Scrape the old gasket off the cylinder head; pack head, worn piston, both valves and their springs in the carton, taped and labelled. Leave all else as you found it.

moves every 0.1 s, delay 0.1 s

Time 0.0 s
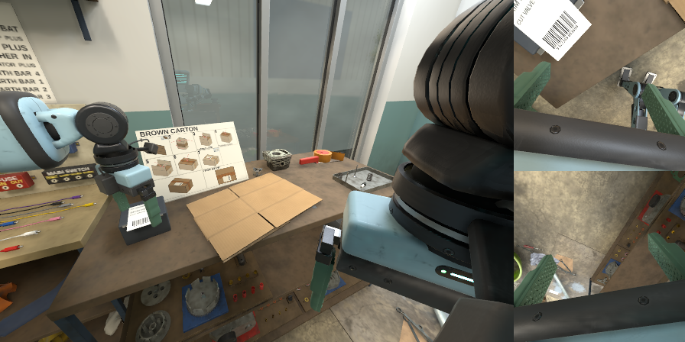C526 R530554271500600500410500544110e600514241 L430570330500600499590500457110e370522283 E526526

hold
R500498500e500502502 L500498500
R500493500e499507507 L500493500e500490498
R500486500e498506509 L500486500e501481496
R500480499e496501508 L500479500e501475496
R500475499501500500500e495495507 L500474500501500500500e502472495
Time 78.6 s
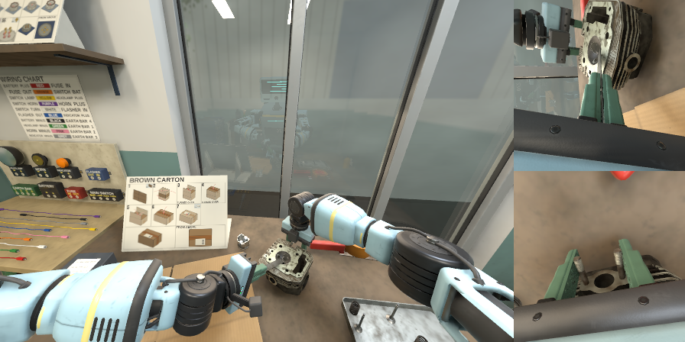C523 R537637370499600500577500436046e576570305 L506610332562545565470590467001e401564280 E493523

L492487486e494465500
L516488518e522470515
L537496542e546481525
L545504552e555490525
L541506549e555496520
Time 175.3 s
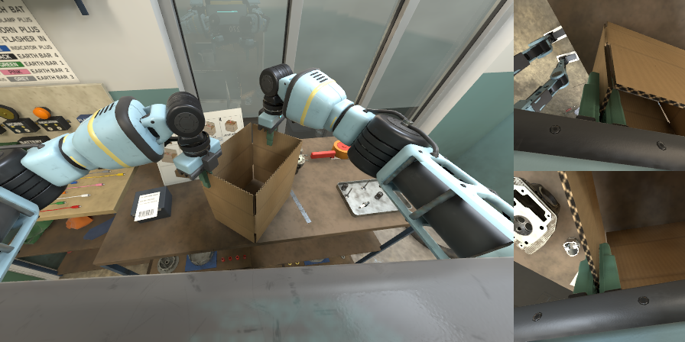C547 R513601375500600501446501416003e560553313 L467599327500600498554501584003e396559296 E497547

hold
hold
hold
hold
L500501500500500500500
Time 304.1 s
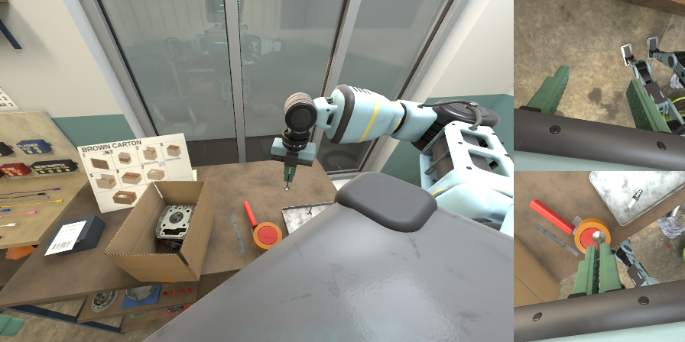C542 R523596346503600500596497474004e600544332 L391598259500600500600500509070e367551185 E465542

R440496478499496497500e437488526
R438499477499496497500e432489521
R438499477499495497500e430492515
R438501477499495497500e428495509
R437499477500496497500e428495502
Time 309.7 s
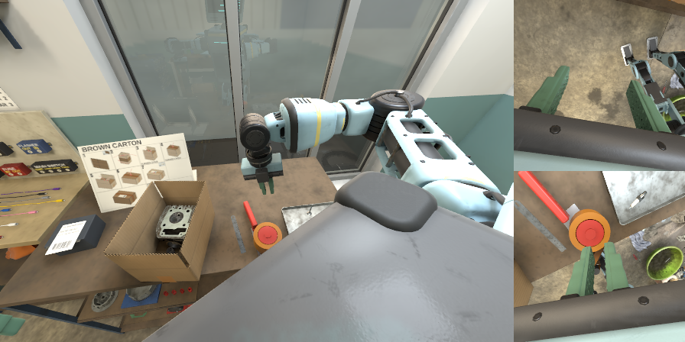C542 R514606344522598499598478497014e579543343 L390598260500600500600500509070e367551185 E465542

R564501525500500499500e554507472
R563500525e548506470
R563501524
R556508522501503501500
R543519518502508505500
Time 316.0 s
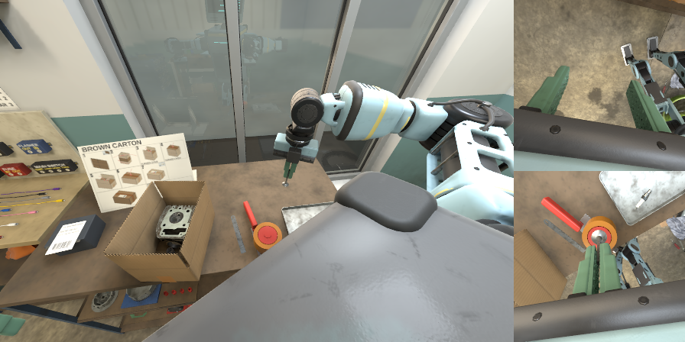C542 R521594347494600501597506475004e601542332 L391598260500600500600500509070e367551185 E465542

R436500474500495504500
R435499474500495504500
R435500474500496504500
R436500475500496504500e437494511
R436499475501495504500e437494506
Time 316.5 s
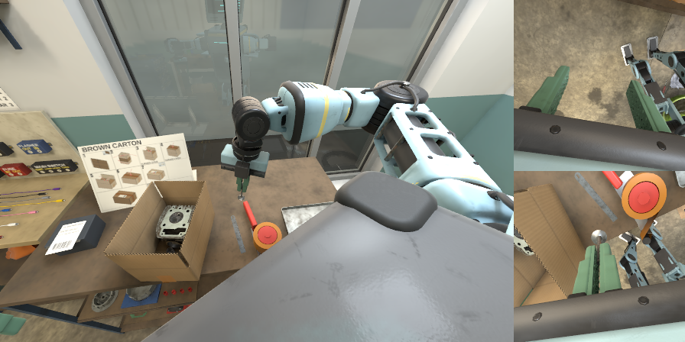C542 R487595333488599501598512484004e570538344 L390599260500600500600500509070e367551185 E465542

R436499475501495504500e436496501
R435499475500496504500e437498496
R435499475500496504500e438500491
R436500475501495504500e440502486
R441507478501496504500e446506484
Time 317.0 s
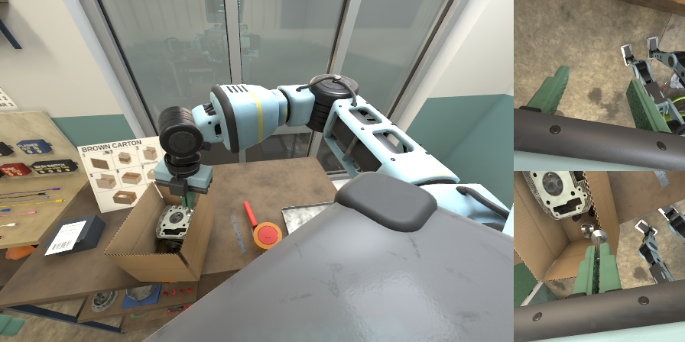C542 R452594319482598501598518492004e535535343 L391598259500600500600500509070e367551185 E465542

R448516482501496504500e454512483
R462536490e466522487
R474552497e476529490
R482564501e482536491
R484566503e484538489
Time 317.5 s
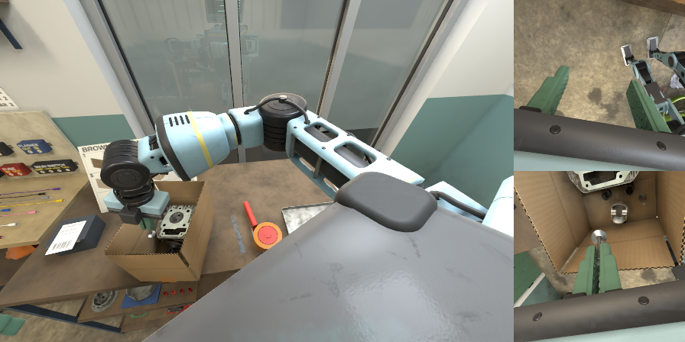C542 R428608310478598500598522498004e512544336 L391599260500600500600500509070e367551185 E465542

R485567503e484539487
R486567503e484540485
R487560503e486537483
R489551503e488531482
R493538503e491522486
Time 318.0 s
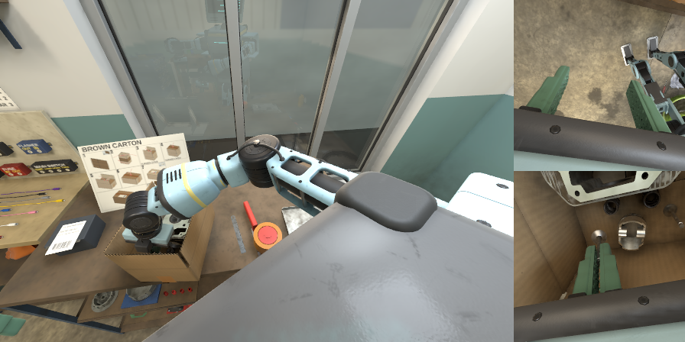C542 R420643310478597500597522498004e503565328 L391599260500600500600500509070e367551185 E465542

R496525503
R499512503
hold
R501501501
hold
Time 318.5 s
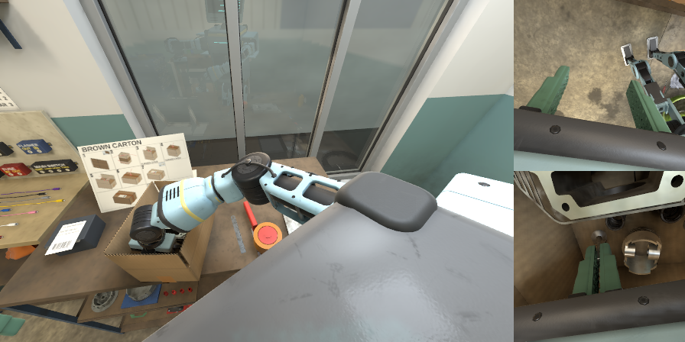C542 R417654311477597501597523498004e500571323 L391598260500600500600500509070e367551185 E465542

hold
hold
R500500501500501500510
hold
hold
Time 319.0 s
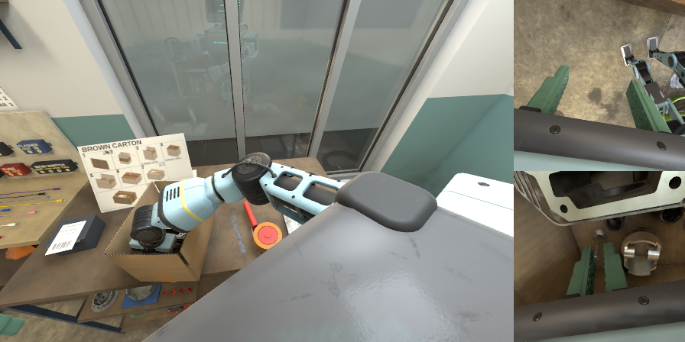C542 R417654311477597501597523497014e500572323 L391598260500600500600500509070e367551185 E465542

hold
hold
hold
R502490500
R506472499
R509458500
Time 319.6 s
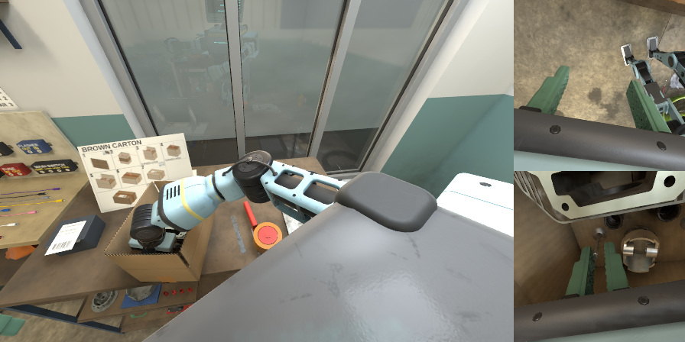C542 R418651311477597501597523497014e501571324 L391598260500600500600500509070e367551185 E465542

R511455500
R511454499e512470514
R511452499e512468513
R512448500e513469512
R513449499499499499500e513471510
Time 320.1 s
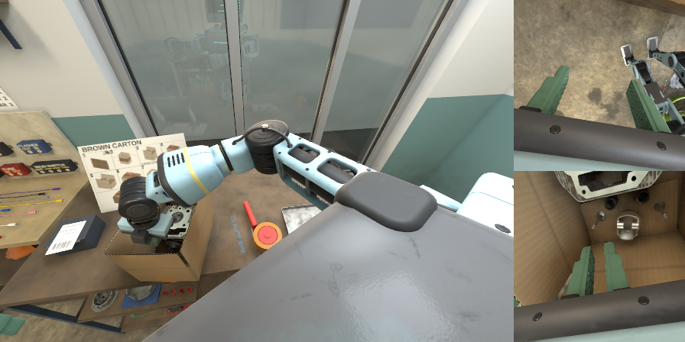C542 R424625311477597501597523497014e507556332 L391598260500600500600500509070e367551185 E465542

R512453505499503499500e514473508 L505500505501508500460
R512463515498510499500e515479508 L513503515502523499460
R512476529496520499486 L520505522502534498460
R512490543494530498500 L522506524502537498500
R512498551493535497500 L521505524502537499460
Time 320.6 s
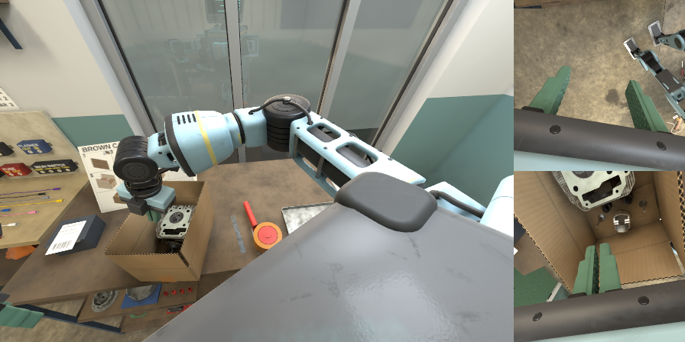C542 R430606320478598502594521475000e516543337 L397600266503600501596498472060e367552191 E465542

R513501553493537497500 L521505523503537499460
R513501552493537498500e511500504 L521504522503537498462e504502527
R513501552494537498500e508499503 L521505522503537498500e505501527
R513501553494538498500e504501501 L521505523503536498500
R513503553493538497500e499504500 L521506523502536498500
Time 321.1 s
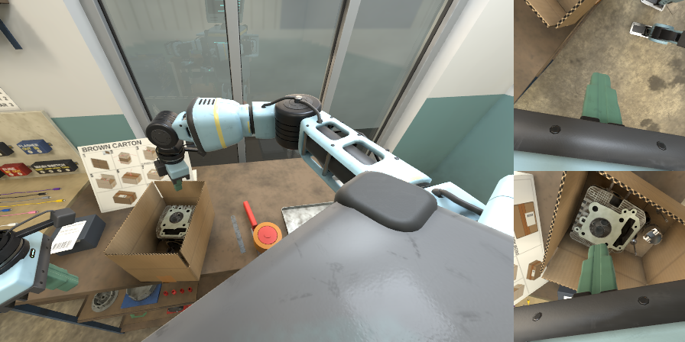C542 R437606349485599503556511418000e522544340 L408603279507600502555498417000e369554206 E465542

R512501553494537498500e495504498 L521504523503537499500
R512502552494537498500e489505496 L521506522503537499500
R510499540495529498500 L516503517502529499500
R505501518498514499500 L508503507501514499500
R501500503
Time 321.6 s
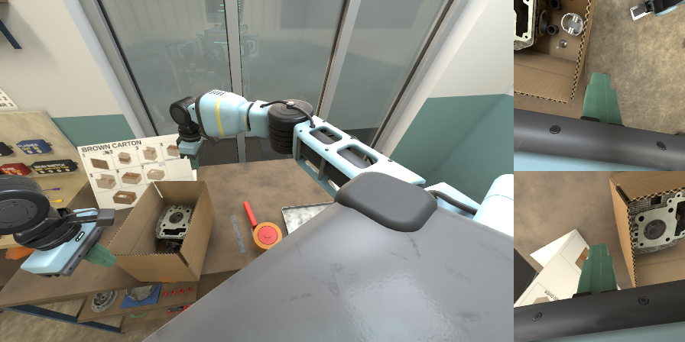C542 R443607373490599500497499400000e518546339 L419605289510599499498499400000e373556221 E465542

hold
hold
E508501
E531501
E564502
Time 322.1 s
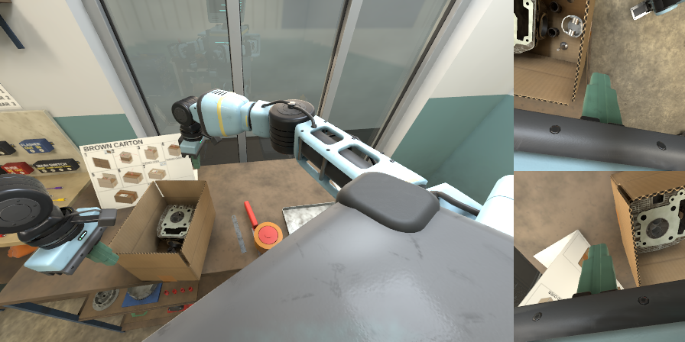C542 R446607374489599501495500400000e520547338 L420605290510599500496500400000e373557223 E466542

L500499500 E595503
E614504
E616504
E599503
E567502
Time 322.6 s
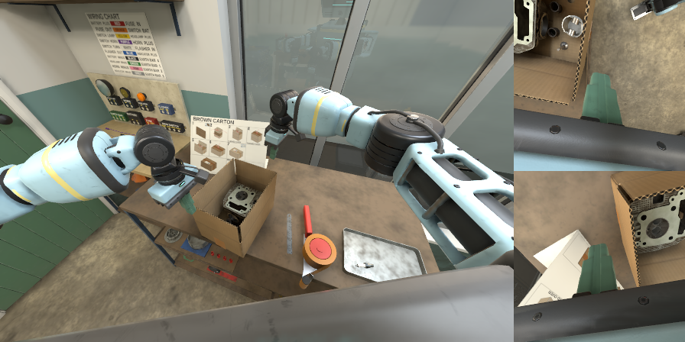C543 R525606382491599506446500416000e572546314 L461604323509599494447500415000e387556288 E496543

hold
hold
hold
hold
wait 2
R499515501 L497515499
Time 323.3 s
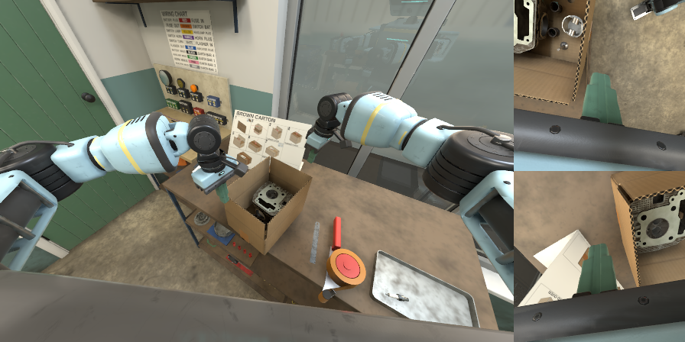C543 R551606375492599507433500426000e586546301 L477604328508599493433500426000e399556307 E506543

R498529501 L495530498
R497537500 L493536497
R497532500 L493533498
R496529498 L495530499
R494525495 L500525503
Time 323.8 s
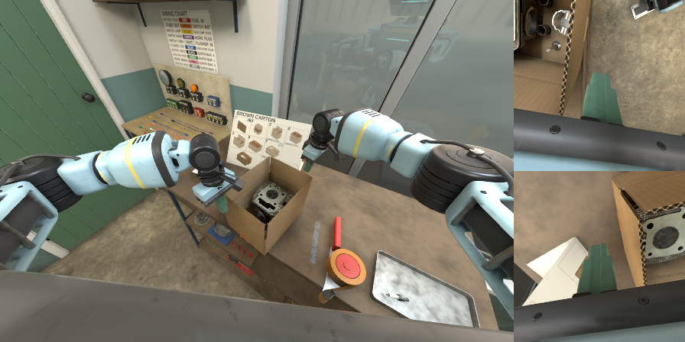C543 R550620375492599507433500426000e584554301 L475618327508599493433500426000e397563304 E506543

R488511488e506501498 L509511512
R482500481e513493497 L517500520
R479499477e512493497 L521499523
R479509476 L520509522
R480517478 L519517522
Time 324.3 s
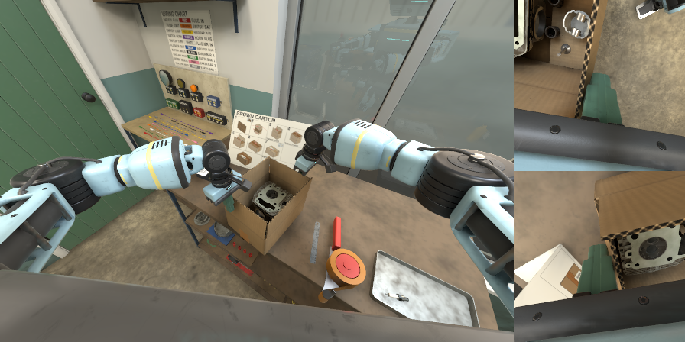C543 R543626368493599508433501426000e587555300 L481624334508599492433500426000e404566307 E506543

R480525479 L518525520501500500500
R482529482 L515530517
R484528484 L513528515e520510503
R489519489 L508518510
hold
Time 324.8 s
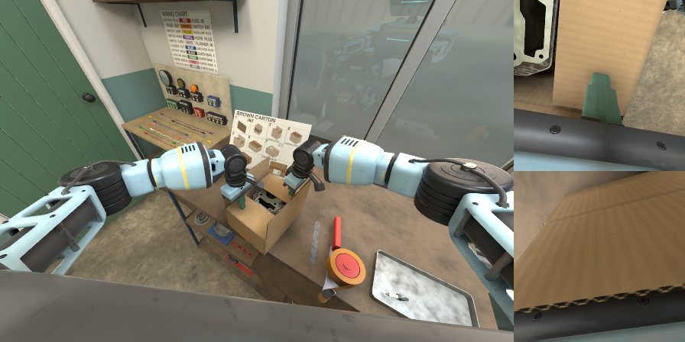C543 R535637359493599508433502426000e588560299 L489636344507599492433499426000e417571311 E506543

hold
hold
R497502497499500501540
R495502495499500501540
R495501495499500500540
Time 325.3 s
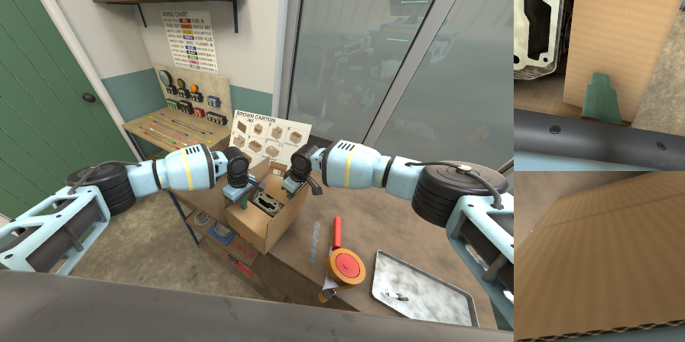C543 R533639358493599508433501426002e587561299 L490637345508599493433500426000e418571311 E506543

R496500496500500500540
R494501494500500500540
R492502491500500500540 L500502500
R491502490500500500540
R490501489499500500536e499497501
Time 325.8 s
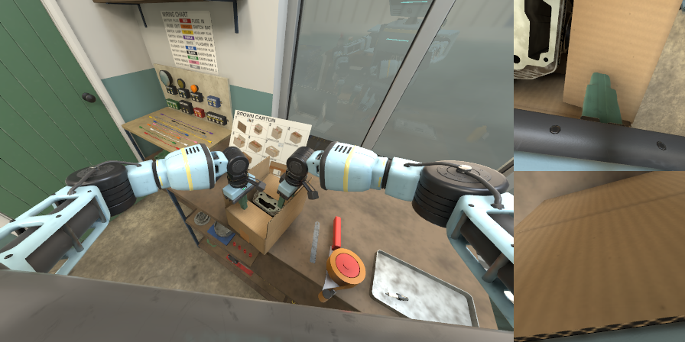C543 R529638353493599508433501426074e587560300 L490637345508599493433500426000e418571311 E506543

R489502488e499497502
R489502488e499499501
R487502486e499501500
R487501487e498500500 L500497501
R491502491 L501479501
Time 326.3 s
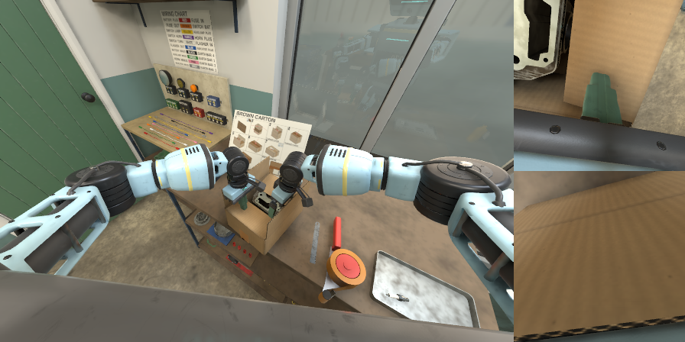C543 R523638346494599508432502426110e587558300 L490637345508599493433500426000e418571311 E506543

L501458501
L501447501
L500448501e497473504
L499451503499500499500e498474503
L495458508498500498500
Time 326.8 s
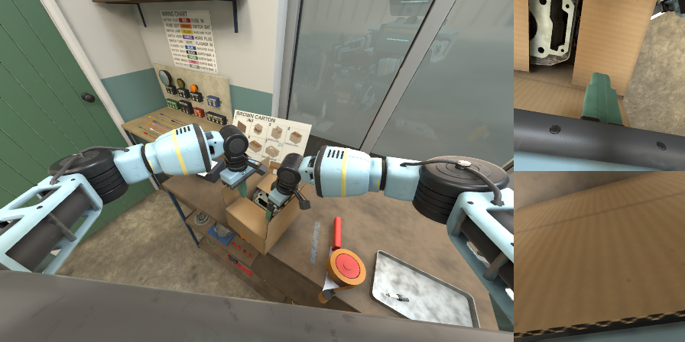C543 R521638344493599508432501426109e586558300 L490616345508599493433500426000e416562313 E506543

L484475519494500494500
L474491529491500489500
L469501533489500487500
L472505532490500488500
L482516521494500492500
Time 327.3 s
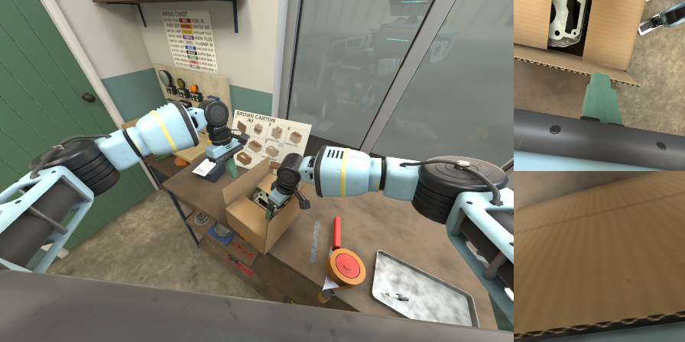C543 R521638344493599508432501426110e586558300 L481605356521596481433500426000e414558312 E506543

L491528509
L497534502
L501534499
L509522492e501508499
L518508485
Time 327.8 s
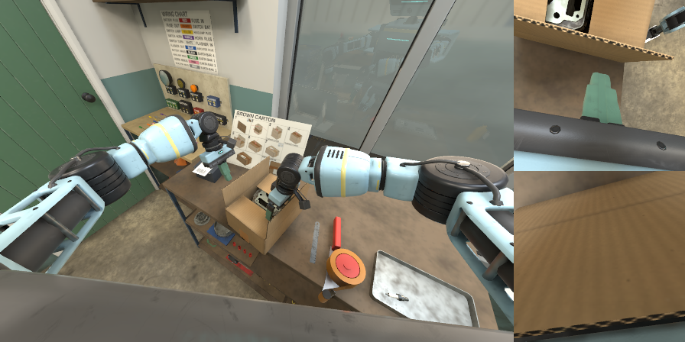C543 R521638344493599508433501426109e586558300 L476618362528593475433500426000e416566312 E506543

R499502499 L523500480
L525503477
L526509477499500500500
L527516476
L527523477
